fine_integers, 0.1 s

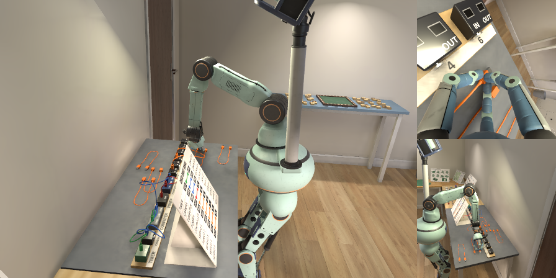R 370 -318 27, -1 -72 -70, -90 -29 31, 7, tips 0 -15 145, 3 1 143, -13 9 146. Base. Camera 201 1372 843, 6 -91 -41, -100 -8 4
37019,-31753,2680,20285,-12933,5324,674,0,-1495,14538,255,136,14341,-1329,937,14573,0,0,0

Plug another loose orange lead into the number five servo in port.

37555,-31395,6276,21834,-13153,5427,0,0,-1095,14338,55,36,14241,-659,391,14210,0,1,0
